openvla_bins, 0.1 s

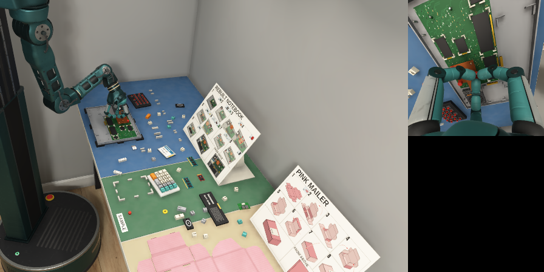R -435 -94 1819, -13 79 60, -91 -33 23, 6, tips 0 -10 136, 10 6 137, -11 6 136. Base. Camera 1139, 14 -78 -61

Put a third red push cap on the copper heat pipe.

126 125 134 128 126 127 0 128 128 128 128 128 128 128 128 128 128 128 128
